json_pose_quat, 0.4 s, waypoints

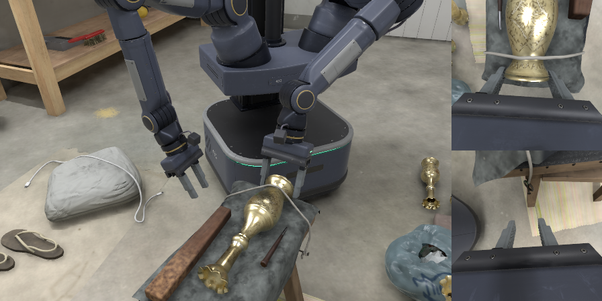R 314 -382 281, 36 29 -88, 62 -78 0, 41. L 461 -212 345, 21 -26 -94, -78 -62 0, 76. Camera 1092 -557 934, -79 26 -56, 34 94 -4
{"right": {"position": [0.314, -0.382, 0.281], "rotation": [0.079, -0.916, -0.320, -0.227], "gripper": 0.041}, "left": {"position": [0.461, -0.212, 0.345], "rotation": [0.074, 0.887, -0.429, 0.154], "gripper": 0.076}}

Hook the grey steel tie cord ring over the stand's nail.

{"right": {"position": [0.315, -0.382, 0.281]}, "left": {"position": [0.461, -0.213, 0.344], "rotation": [0.075, 0.887, -0.428, 0.157], "gripper": 0.100}}
